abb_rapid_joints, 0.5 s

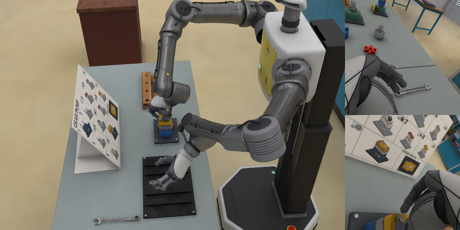R joints 106 13 -108 81 -98 85 -62, 568 39 115, -10 -18 -98, 84 -55 1, 6, tips 17 34 123, 19 67 124, 7 46 77, -10 44 69. L joints 81 83 -99 127 -154 72 7, 596 383 157, 76 -27 -59, -18 -96 21, 68, tips 12 -9 134, 26 -93 135, 7 -93 135, -11 -44 71. Torso joints 766. Base. Camera 554 1336 1279, -2 -75 -66, -100 6 -3
T_ROB_R: MoveAbsJ [106.4,13.2,-107.8,81.2,-97.5,84.9,-61.9], vmax, fine, tool0;
T_ROB_R: g_MoveTo 6.1;
T_ROB_R: Set_thumb [17.0,34.4,122.5];
T_ROB_R: Set_index [18.6,67.0,123.7];
T_ROB_R: Set_middle [6.6,46.4,77.4];
T_ROB_R: Set_ring [-10.5,43.8,69.4];
T_ROB_L: MoveAbsJ [80.6,82.5,-99.4,126.7,-153.6,72.1,7.4], vmax, fine, tool0;
T_ROB_L: g_MoveTo 67.7;
T_ROB_L: Set_thumb [11.7,-8.7,133.9];
T_ROB_L: Set_index [25.8,-92.5,135.5];
T_ROB_L: Set_middle [7.3,-92.6,135.1];
T_ROB_L: Set_ring [-10.7,-43.6,71.2];
Set_torso [766.1];
Set_base [0.0,0.0,0.0];

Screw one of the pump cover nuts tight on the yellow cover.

T_ROB_R: MoveAbsJ [108.9,22.5,-110.1,100.3,-119.7,61.1,-83.7], vmax, fine, tool0;
T_ROB_R: g_MoveTo 0.0;
T_ROB_R: Set_thumb [18.2,41.8,122.6];
T_ROB_R: Set_index [18.5,62.0,123.7];
T_ROB_R: Set_middle [6.6,47.5,79.8];
T_ROB_R: Set_ring [-10.5,43.8,70.9];
T_ROB_L: MoveAbsJ [80.5,82.6,-99.5,126.5,-153.6,71.8,7.4], vmax, fine, tool0;
T_ROB_L: g_MoveTo 68.0;
T_ROB_L: Set_thumb [11.5,-8.2,133.8];
T_ROB_L: Set_index [25.7,-92.6,135.5];
T_ROB_L: Set_middle [7.2,-93.4,135.1];
T_ROB_L: Set_ring [-10.8,-43.2,70.6];
